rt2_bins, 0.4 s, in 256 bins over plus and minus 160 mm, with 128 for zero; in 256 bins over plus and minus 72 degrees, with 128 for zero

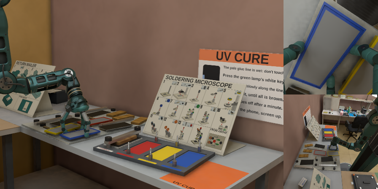R 342 -161 26, 0 0 -100, 4 100 0, 88, tips 0 -62 152, 41 24 152, -41 24 152. Base. Camera -603 -1343 467, 74 64 -18, 66 -75 2

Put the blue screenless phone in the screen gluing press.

0 131 128 156 128 128 138 129 128 128 128 129 126 128 127 126 128 128 128 128
